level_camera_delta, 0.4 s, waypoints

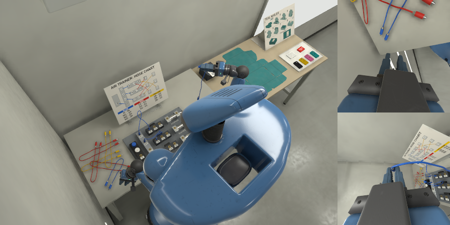R 234 1048 972, -96 12 24, 18 95 25, 11. L -219 1465 420, -43 90 -13, 90 43 -1, 22. Base. Camera 1586, 3 85 53, 100 -4 0

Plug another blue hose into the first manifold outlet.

R501500500499500501489 L500499500501500500500 B500501500
